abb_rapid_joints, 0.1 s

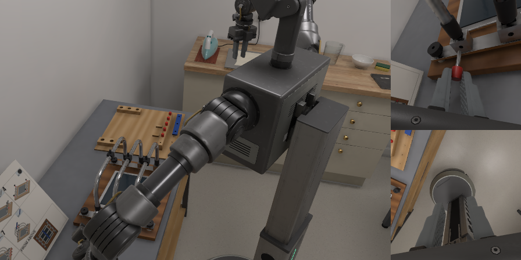R joints 147 46 -113 138 -74 40 21, 351 -289 488, 0 0 -100, -36 -93 0, 32. L joints 14 70 -81 80 30 26 16, 411 478 46, 71 -53 -46, -68 -36 -64, 14. Torso joints 920. Base. Camera -306 913 1054, 47 -67 -58, -79 -61 7
T_ROB_R: MoveAbsJ [146.5,46.1,-113.0,138.3,-74.3,39.5,20.7], vmax, fine, tool0;
T_ROB_R: g_MoveTo 31.5;
T_ROB_L: MoveAbsJ [14.1,70.2,-81.3,79.9,30.3,25.8,16.3], vmax, fine, tool0;
T_ROB_L: g_MoveTo 13.8;
Set_torso [919.9];
Set_base [0.0,0.0,0.0];

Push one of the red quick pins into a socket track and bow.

T_ROB_R: MoveAbsJ [146.5,46.1,-113.0,138.2,-74.4,39.5,20.7], vmax, fine, tool0;
T_ROB_L: MoveAbsJ [14.3,70.2,-81.3,80.3,30.0,25.4,16.1], vmax, fine, tool0;
T_ROB_L: g_MoveTo 0.0;
